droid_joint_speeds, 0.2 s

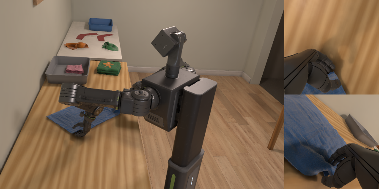R joints 80 55 -115 108 -156 42 -99, 523 -214 26, 7 2 -100, 98 17 7, 36, tips 12 15 105, 18 64 105, 3 64 105, -10 64 102, -23 66 92. L joints 93 36 -131 111 53 -68 -74, 491 224 41, 80 34 -50, 53 0 85, 26, tips 12 -20 104, 18 -59 105, 3 -59 105, -10 -59 103, -24 -61 92. Torso joints 735. Base. Camera -528 1046 964, 51 -73 -46, -78 -61 10

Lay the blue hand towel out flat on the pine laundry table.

[0.14, 0.07, -0.01, 0.13, 0.14, 0.06, -0.09, 0.44, 0.000, -0.013, 0.000, 0.000, 0.007, 0.000, 0.000, 0.013, 0.000, 0.000, 0.012, 0.000, 0.002, 0.007, 0.000, 0.08, 0.20, -0.07, 0.28, -0.11, -0.07, 0.07, 0.57, 0.000, 0.005, 0.000, 0.000, -0.011, 0.000, 0.000, -0.011, 0.000, 0.000, -0.011, 0.000, 0.000, -0.010, 0.000, -0.001, 0.000, 0.000, 0.00]
